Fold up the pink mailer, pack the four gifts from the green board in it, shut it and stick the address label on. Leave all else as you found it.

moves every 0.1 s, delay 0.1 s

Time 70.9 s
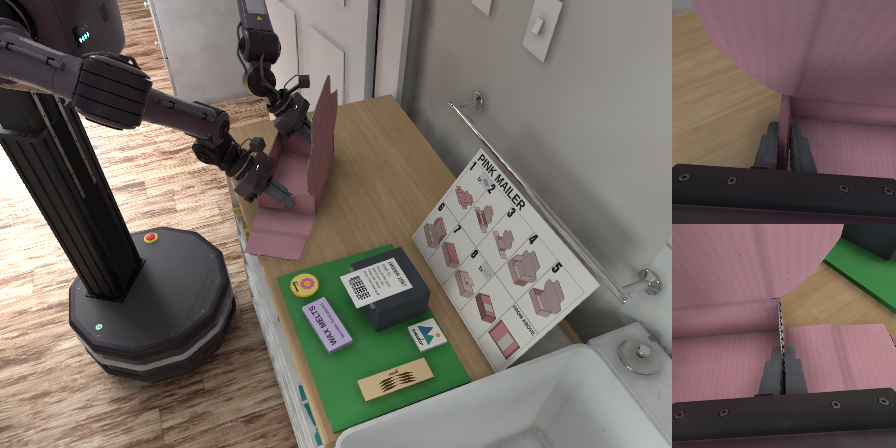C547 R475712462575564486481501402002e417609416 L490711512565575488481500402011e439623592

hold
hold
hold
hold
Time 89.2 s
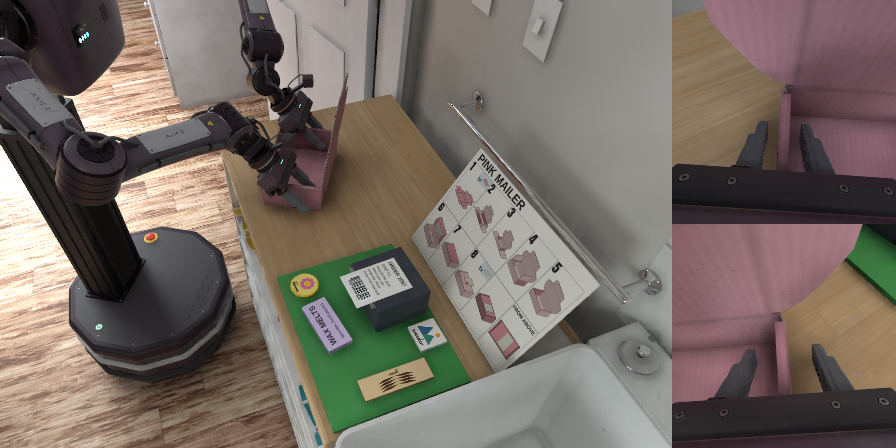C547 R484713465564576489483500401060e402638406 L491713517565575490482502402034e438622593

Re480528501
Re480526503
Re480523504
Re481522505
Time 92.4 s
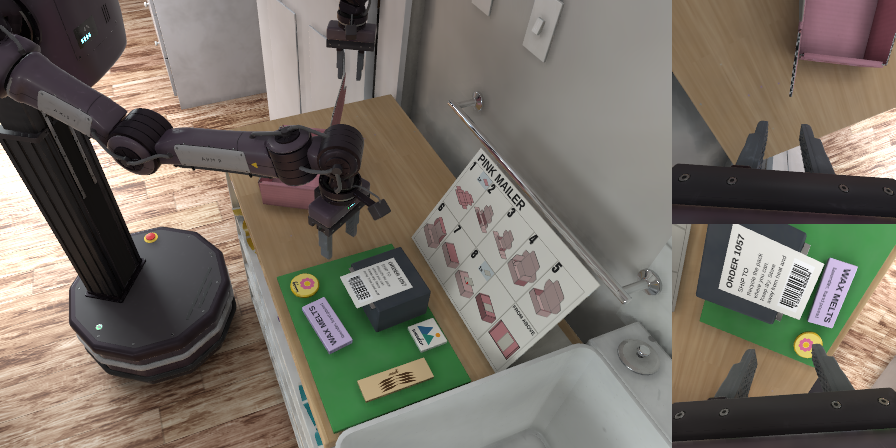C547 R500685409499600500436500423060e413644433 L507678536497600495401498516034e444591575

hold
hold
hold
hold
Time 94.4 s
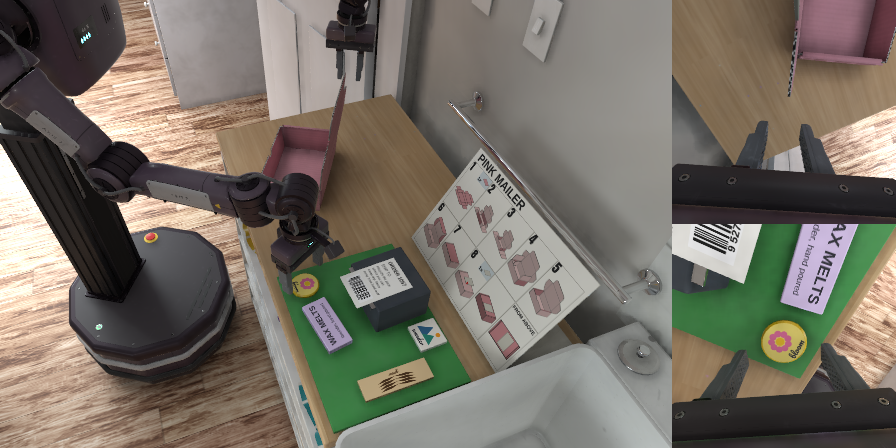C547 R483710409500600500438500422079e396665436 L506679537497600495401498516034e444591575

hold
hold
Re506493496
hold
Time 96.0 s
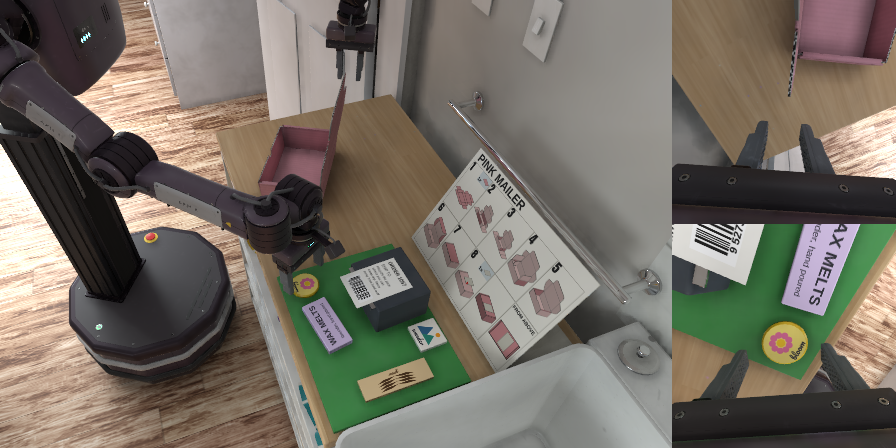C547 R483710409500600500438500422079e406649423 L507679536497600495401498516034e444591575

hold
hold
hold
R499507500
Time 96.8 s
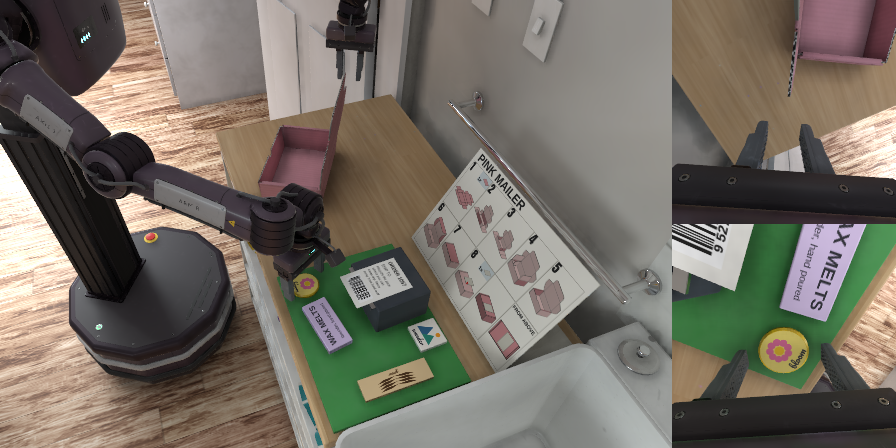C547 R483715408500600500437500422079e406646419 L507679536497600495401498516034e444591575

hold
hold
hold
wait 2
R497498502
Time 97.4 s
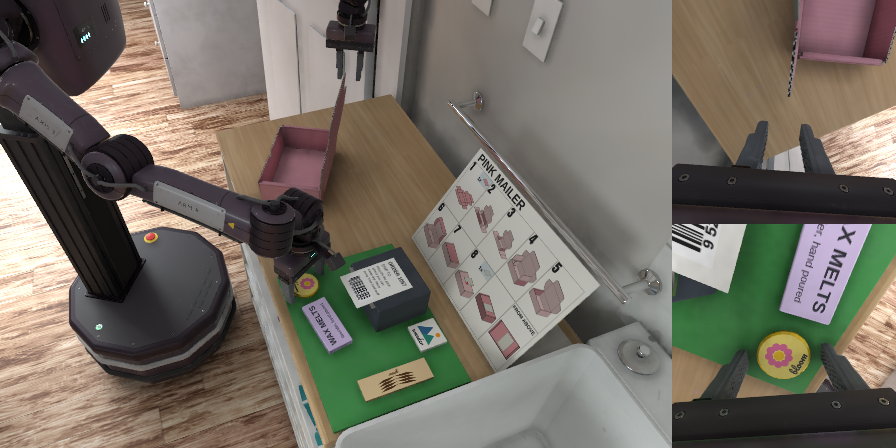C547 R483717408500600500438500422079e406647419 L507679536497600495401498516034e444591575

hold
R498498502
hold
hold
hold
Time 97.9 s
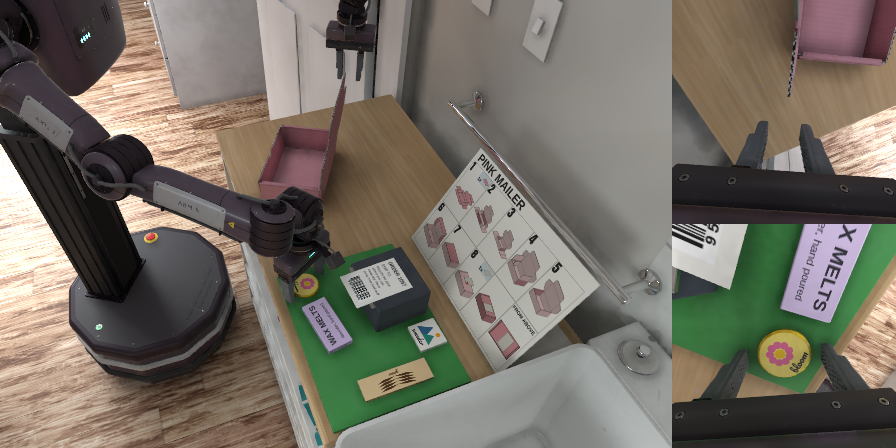C547 R483717409500600500437500422079e406647419 L507679536497600495401498516034e444591575

Re504492498
Re506487495
Re507484494
Re508483496
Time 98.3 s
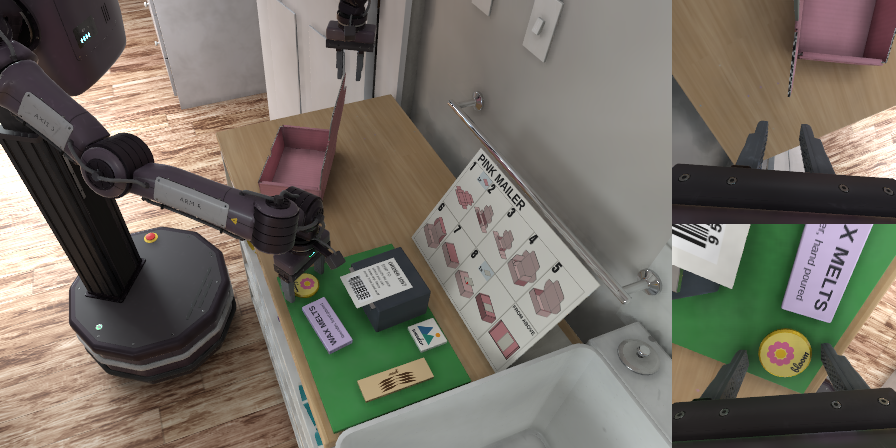C547 R483717409500600500438500422079e406645418 L507679536497600495401498516034e444591575

Re508483497
Re507485498
Re507485499
Re508485501
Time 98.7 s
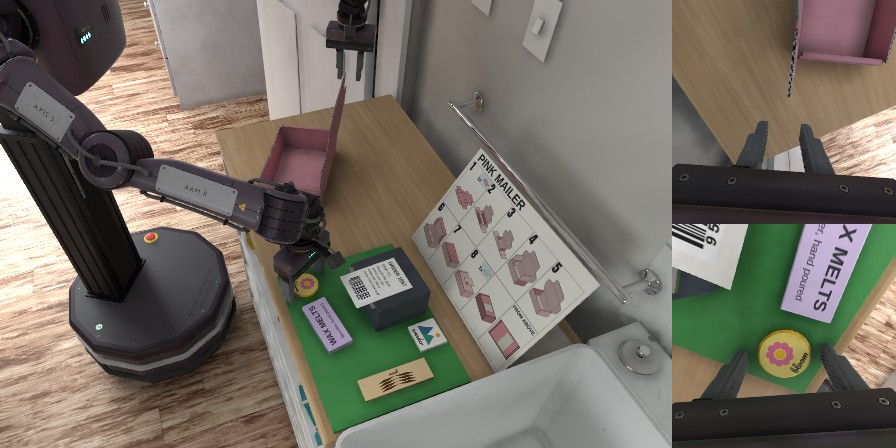C547 R483717409500600500438500422079e408639416 L507679536497600495401498516034e444591575

Re508486502
Re507487503
Re507488504
Re507488504
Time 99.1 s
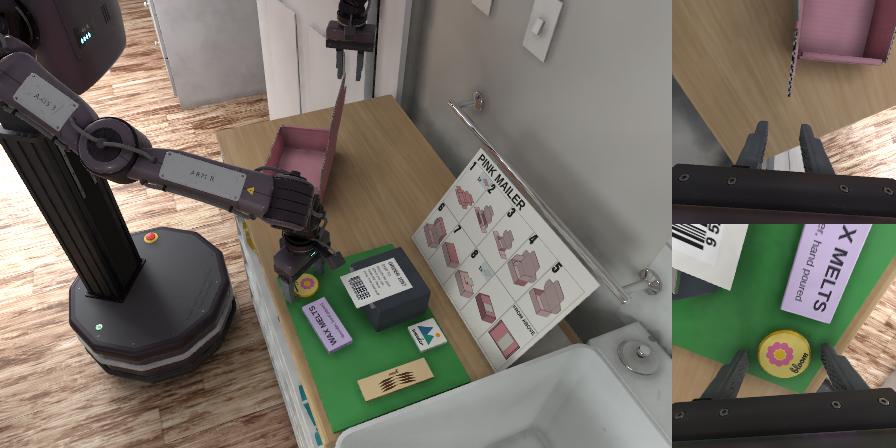C547 R483717409500600500437500422079e410634415 L507678536497600495401498516034e444591575

hold
Re507489505
hold
Re506489505
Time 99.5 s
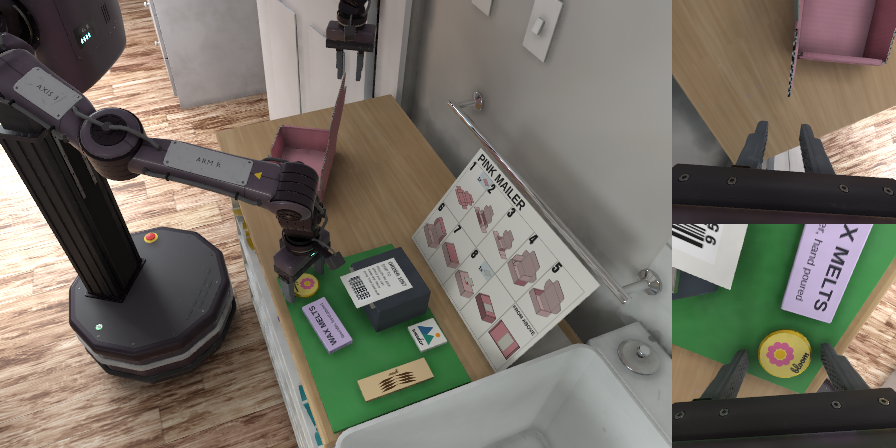C547 R483717409500600500438500422079e411630414 L507679536497600495401498516034e444591575

Re506488505
hold
Re505491505
Re506489505
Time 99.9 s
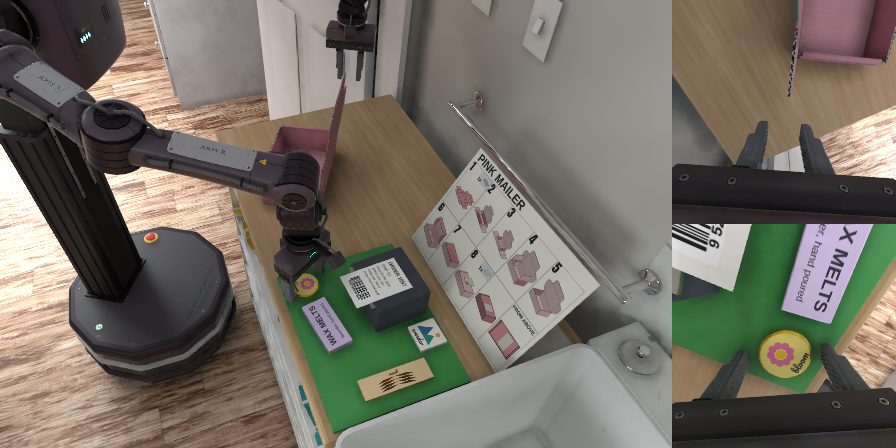C547 R483717409500600500437500422079e412626413 L507679536497600495401498516034e444591575

Re506489505
Re505490505
Re506490506
hold
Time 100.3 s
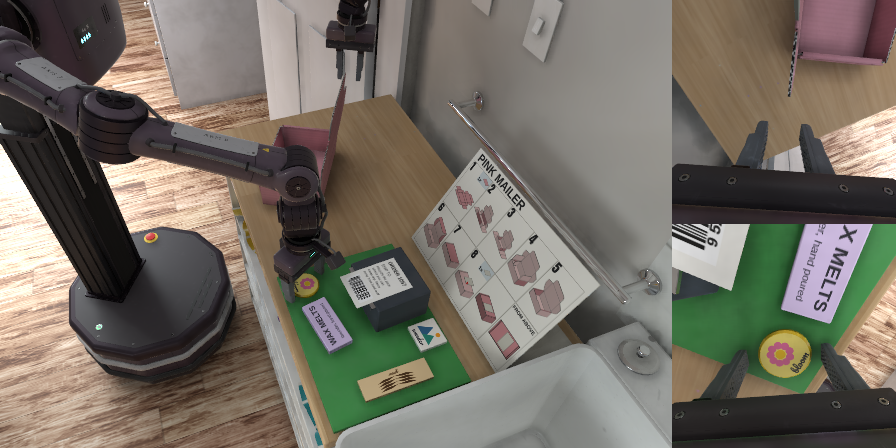C547 R483717409500600500437500422079e413621413 L507679536497600495401498516034e444591575

hold
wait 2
R497500500500500500460
R496501499500500500460
R497501499500500500460
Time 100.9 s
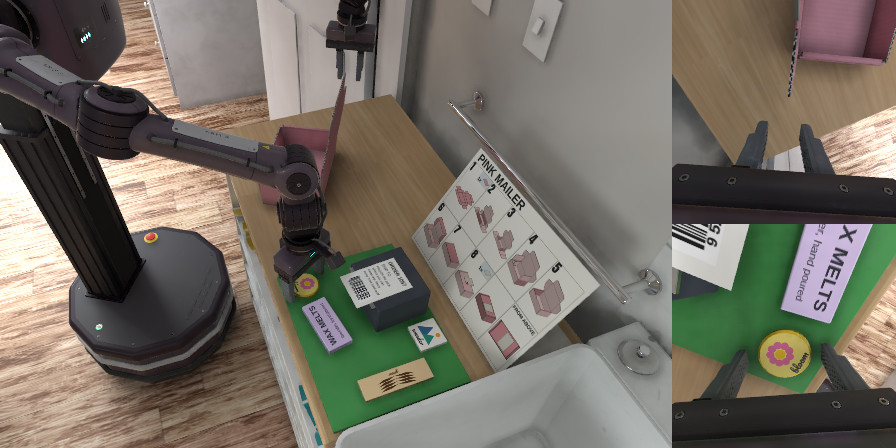C547 R483717409500600500438500422079e414619413 L507679536497600495401498516034e444591575

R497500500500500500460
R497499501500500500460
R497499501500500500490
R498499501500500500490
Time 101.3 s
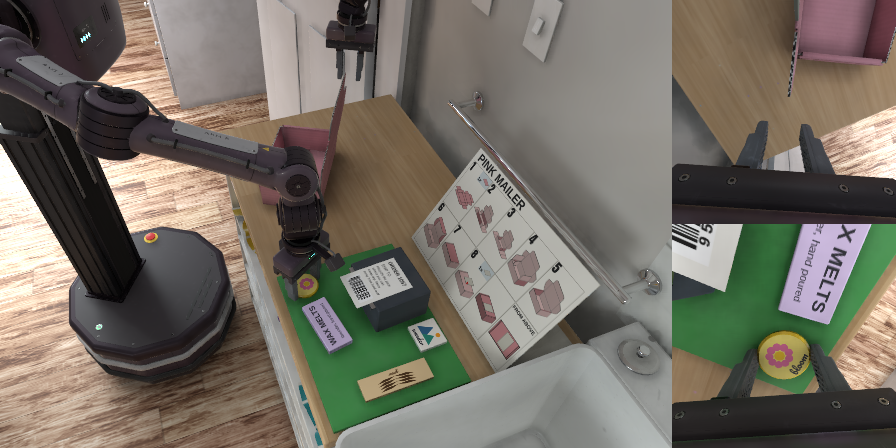C547 R483718408500600500438500422056e414619413 L507679536497600495401498516034e444591575

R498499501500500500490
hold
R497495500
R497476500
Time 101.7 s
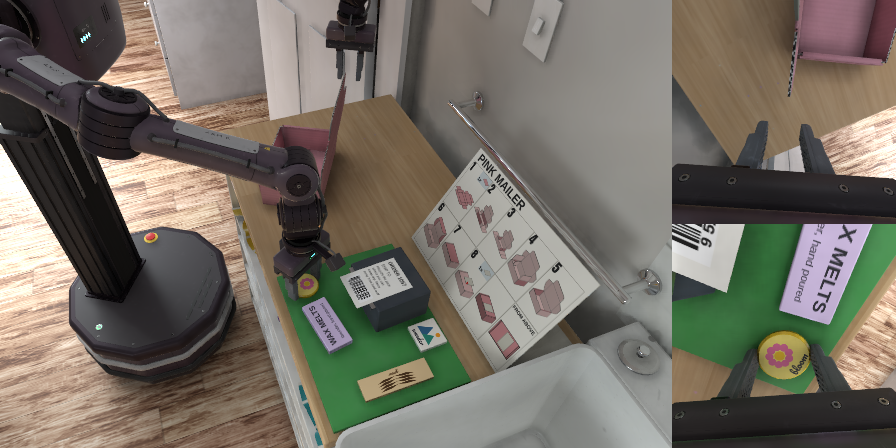C547 R483717408500600500438500422056e414619413 L507679536497600495401498516034e444591575

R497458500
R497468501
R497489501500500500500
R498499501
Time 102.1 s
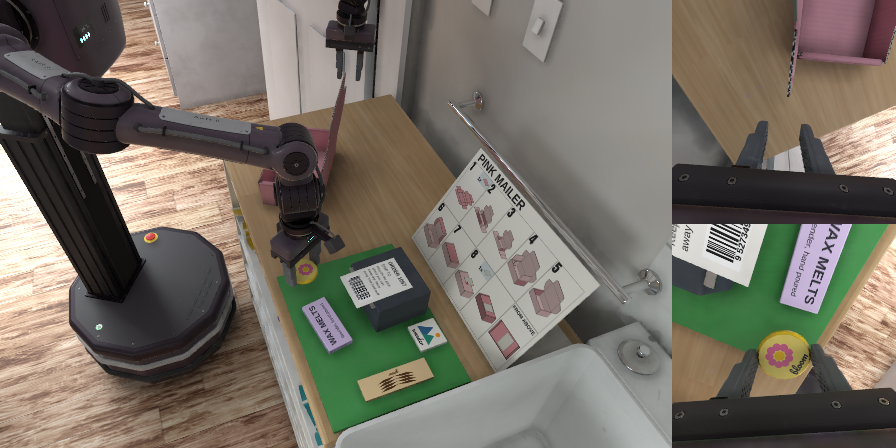C547 R483705408500600500438500422057e412612408 L506678536498600495401498516034e444591575

hold
hold
R497499501
R494492506500503500500
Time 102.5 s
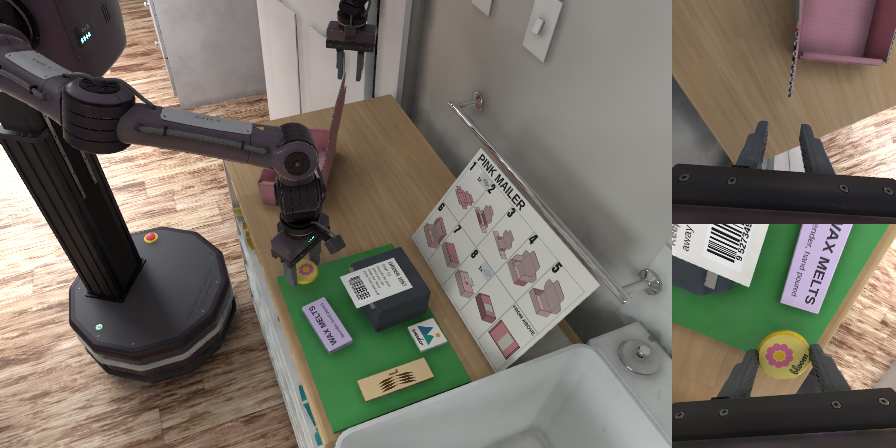C547 R483706408500600500438500422056e412612409 L507679536497600495401498516034e444591575

R491479515500509500500e497487495
R486476527500518500500e495481492
R478487541500527500500e495483494 Le502504494
R473497549500531500500e496490497 L498499501
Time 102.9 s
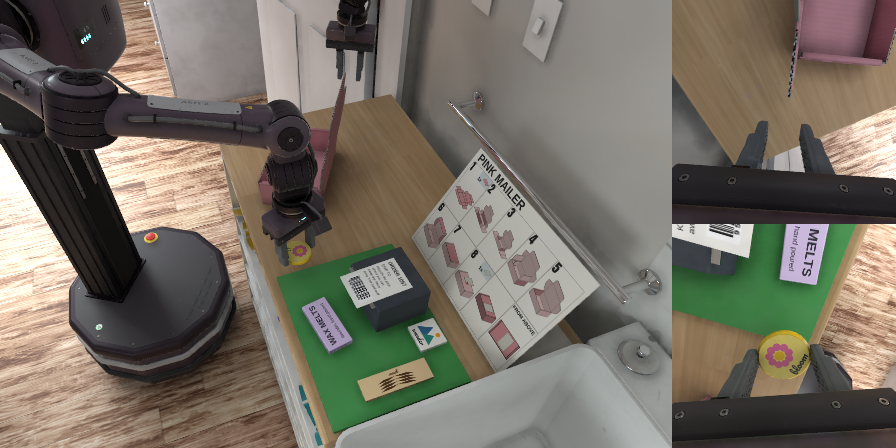C547 R479699417500600500423500436056e409607404 L506679536497600495401498516034e444591575

R473500552500530500500e501491502
R475501552500528501500e505496506
R479499554501527501500e510499513
R486500554501524500500e514500519
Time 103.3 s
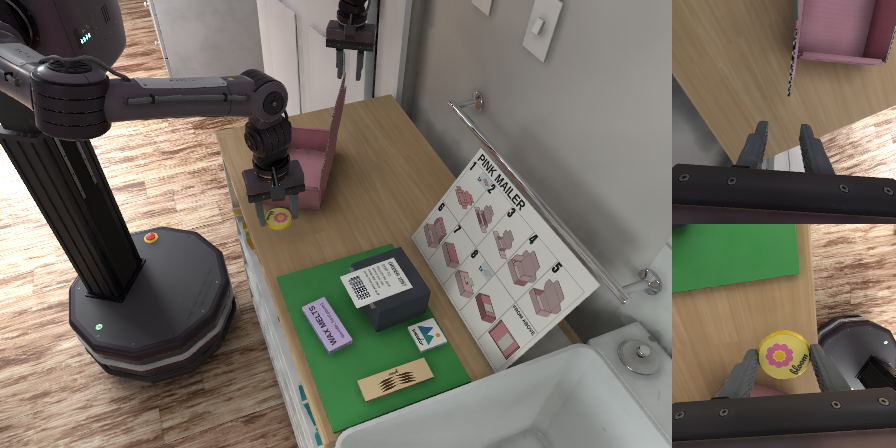C547 R468699440500600499403500475056e408603403 L507678537498600495401498516034e444591575

R496499555500519500500e520502528
R505499554500516500500e524497540
R511500553500515500500e524499546
R513505548500513500500
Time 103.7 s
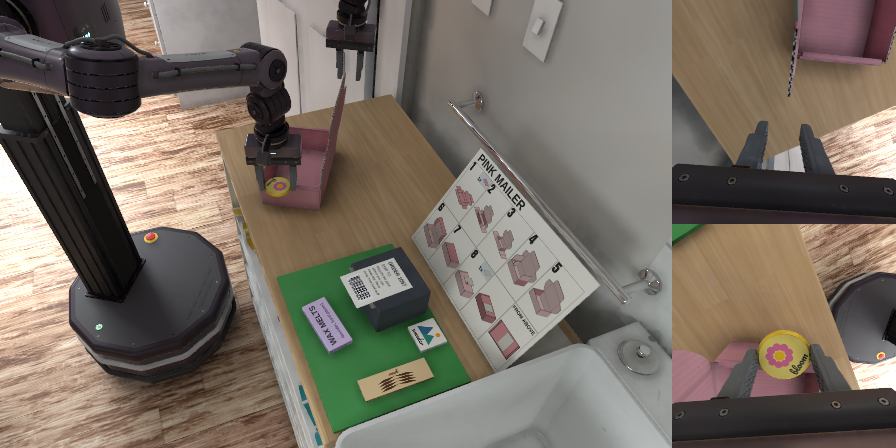C547 R468699463500600499400500503056e416602415 L506679537497600495401498516034e444591575

R512515540501510500500
R507528526501506500500
R503537510500503499500
R500537500
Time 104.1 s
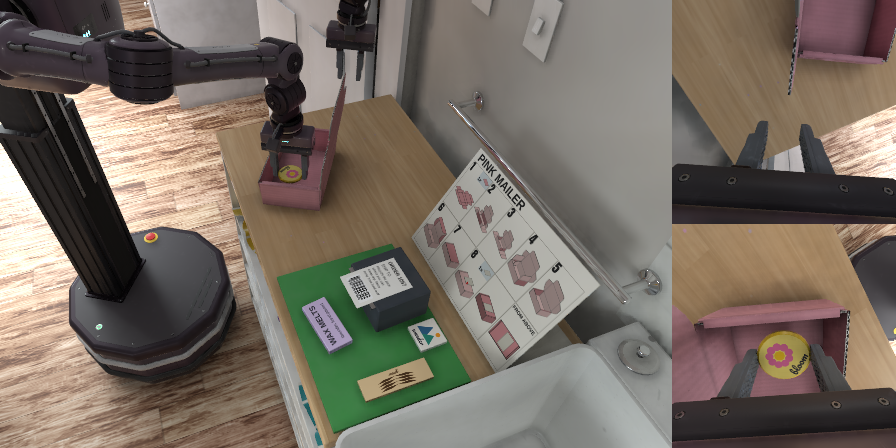C547 R473708479499600500401499517056e422608431 L507679537497600495401498516034e444591575

R498529498
R498517499
R498507499
hold
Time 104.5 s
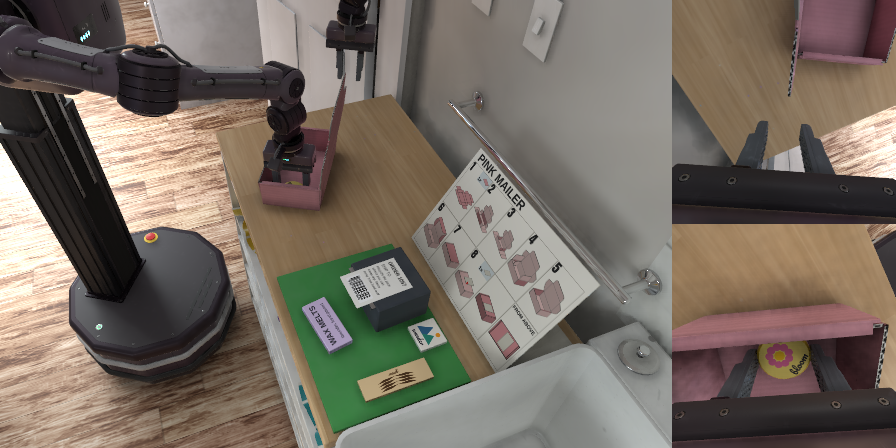C547 R473719479500600500401500517056e423616435 L507679537497600495401498516034e444591575

hold
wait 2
R499500499500500500514
R499500499500500500510
hold
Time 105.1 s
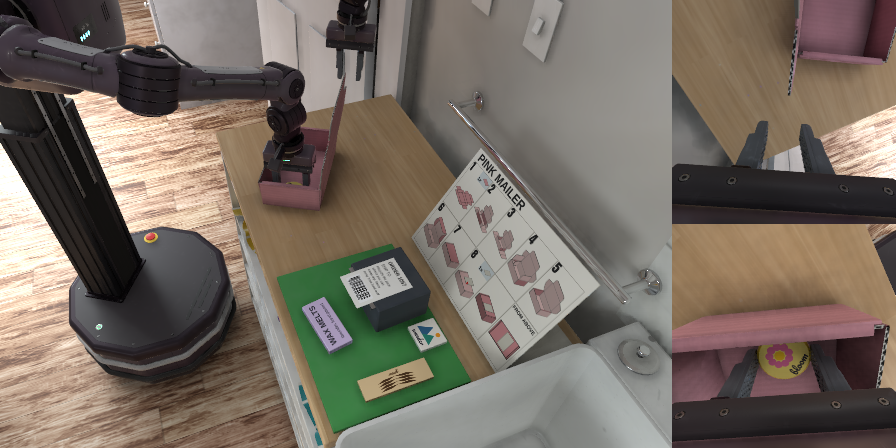C547 R473719479500600500401500517056e423616435 L507679537497600495401498516034e444591575

hold
R498495500
R498476500
R498456497e501475491
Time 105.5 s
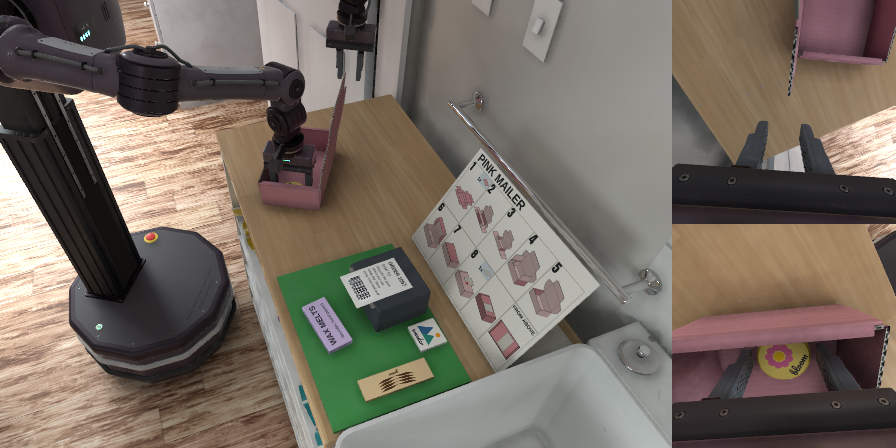C547 R473719479500600500401500517066e423616435 L507679537497600495401498516034e444591575

R493451489e497470481
R486456478e491467473
R479470463e485472464
R472485451500501500500e478483455
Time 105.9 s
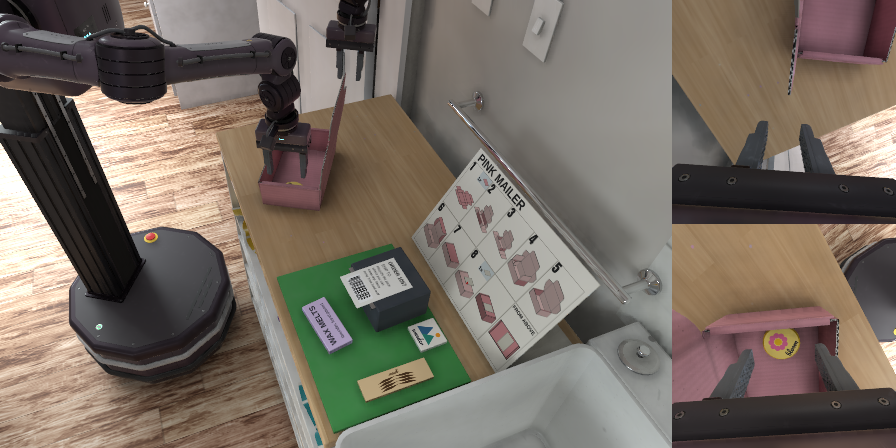C547 R470700474501600500401501517066e420603425 L507679537497600495401498516034e444591575

R469492447e473490453
R467492447500501501500
R466492448
R464494449500501501500
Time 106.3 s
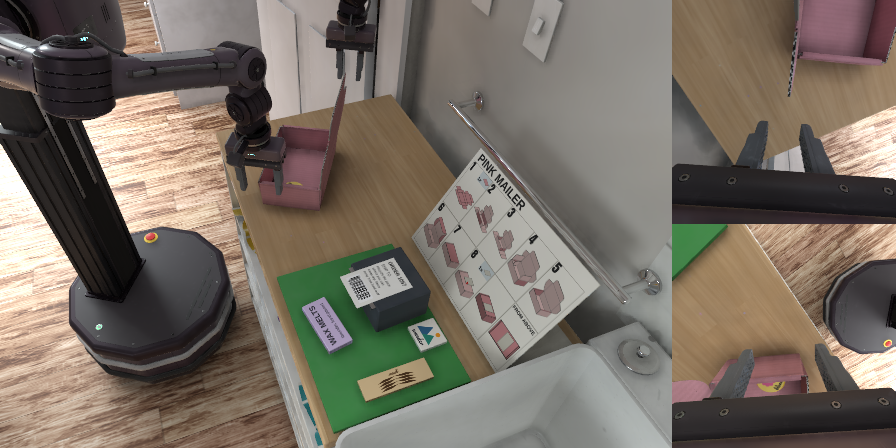C547 R457694452501600500402501518066e408596404 L507678536497600495401498516034e444591575

R462495449
R460496450500501500500e452500466
R460497450e449500471
R460497451500501500500
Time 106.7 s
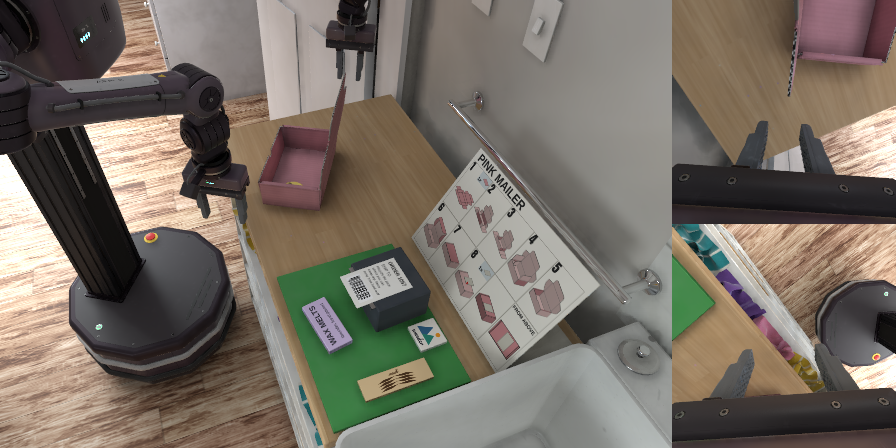C547 R441692429501600500402501520066e387596386 L507678536497600495401498516034e444591575

R460497451
R460497451500501501500
R460497451
R462497455499501500500
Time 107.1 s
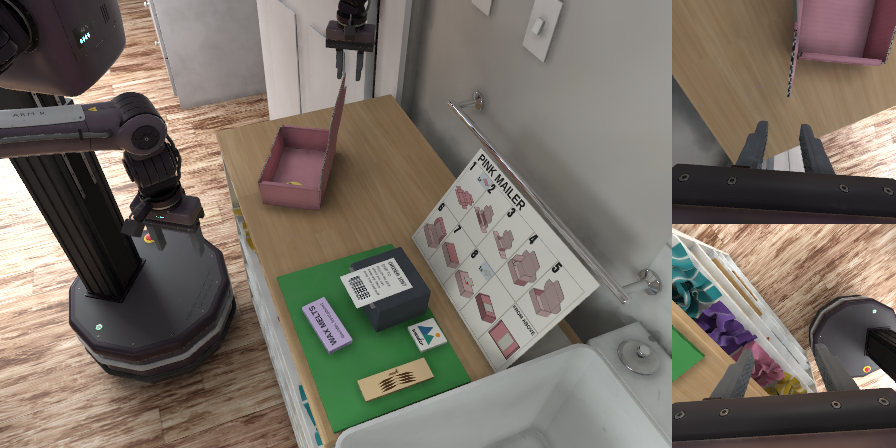C547 R424691407501600501402500521066e360601377 L506678536497600495401498516034e444591575

R476498473499501500500
R492499492
hold
hold
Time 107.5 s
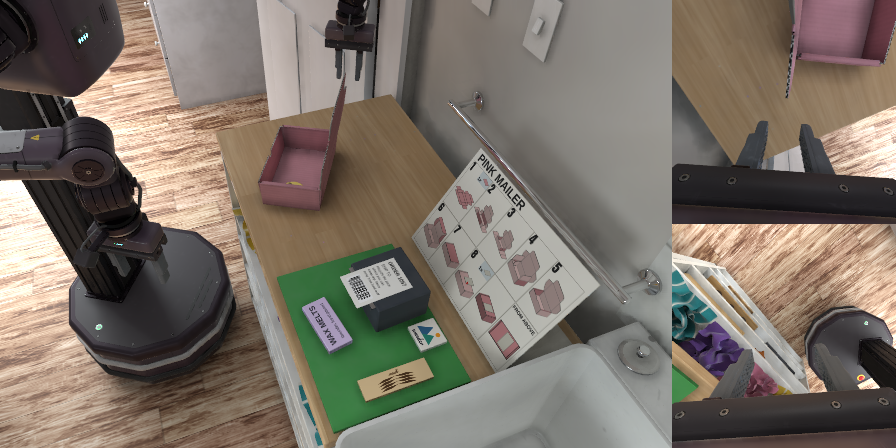C547 R413691395501600501402501522066e344607376 L506678536498600495401498516034e444591575

R499499501
hold
B500498503
B501492511
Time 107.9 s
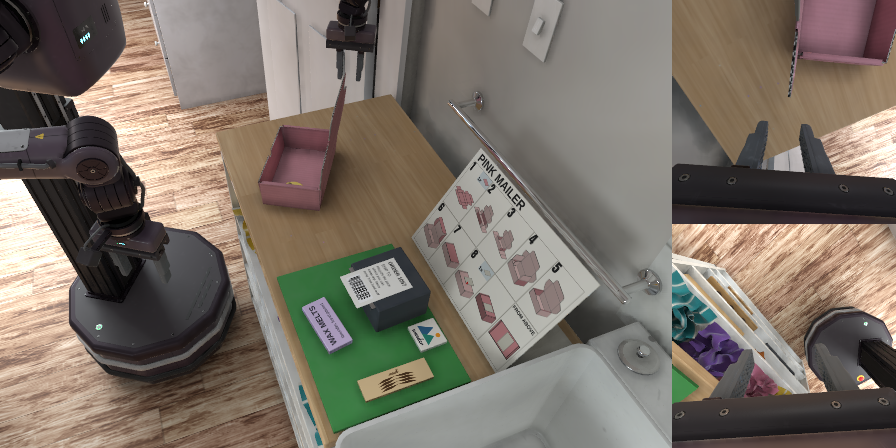C547 R414691395500600500402500522066e344606376 L507679536497600495401498516034e444591575

B502484522
B504476534
B506469545
B507462555
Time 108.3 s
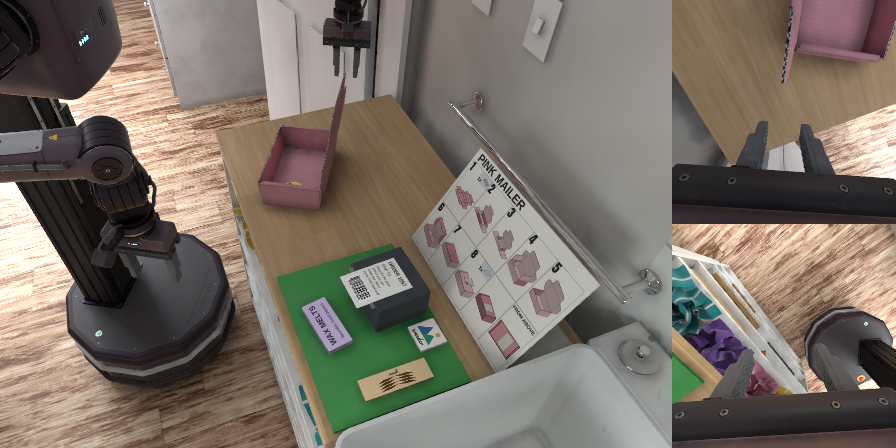C547 R420690394500600500401500516066e353606370 L504679541498600495401498510034e439592575

B508456563
B509452569
B510450573
B511448576
